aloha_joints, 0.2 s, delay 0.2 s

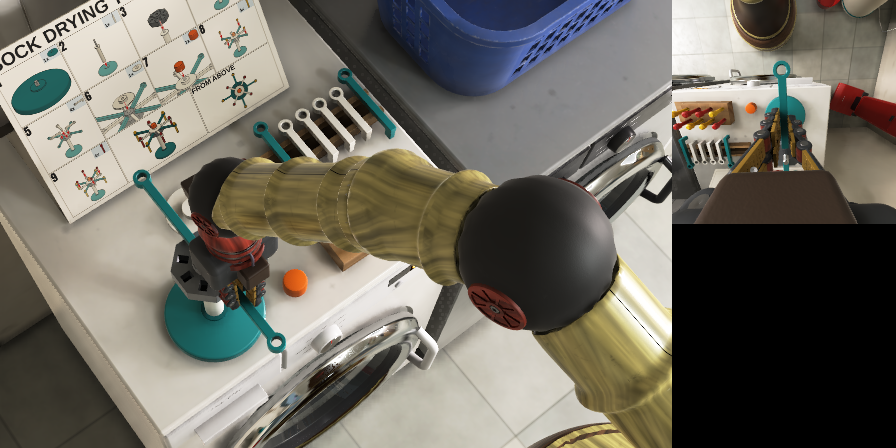R joints -2 15 34 91 0 40 -165, 586 17 250, -1 0 -100, 23 97 -1, 11. Torso joints 410. Base. Camera 253 343 1496, 22 -35 -91, -78 -62 5
[-0.030, 0.262, 0.602, 1.581, -0.005, 0.698, -2.879, 0.08, 0.410, 0.000, 0.000, 0.000]

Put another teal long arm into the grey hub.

[-0.031, 0.274, 0.611, 1.579, -0.005, 0.680, -2.878, 0.00, 0.410, 0.000, 0.000, 0.000]
